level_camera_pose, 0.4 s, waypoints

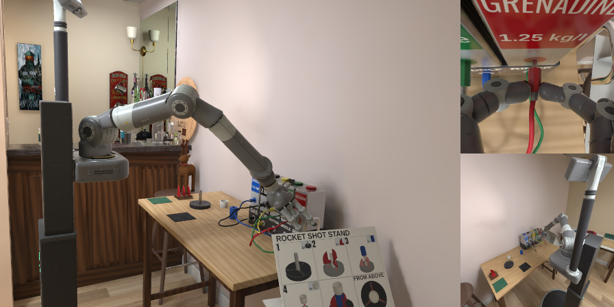R 284 486 1422, 55 82 17, 42 -9 -90, 8, tips 0 -20 158, 30 99 174, 0 12 160, -30 96 176. Base. Camera 622, 1 15 99, 100 -5 0
R571621606555582517542491410008t500500500i500500500m500500500r500500500 B500500500

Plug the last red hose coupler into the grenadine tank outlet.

R572621606570566527543491410000t500517489i500496502m500472480
